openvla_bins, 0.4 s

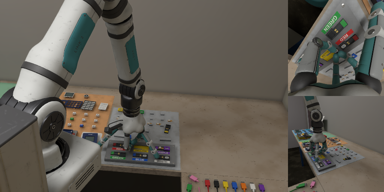R -50 183 1208, -4 85 53, 23 -51 83, 10, tips 0 -12 133, 107 -35 135, 8 11 133, -8 11 132, -106 -35 135. Base. Camera 822, 4 -85 -53

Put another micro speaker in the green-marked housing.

110 141 109 130 104 113 10 128 128 128 128 128 128 128 128 128 128 128 128 128 128 128 128 128 128
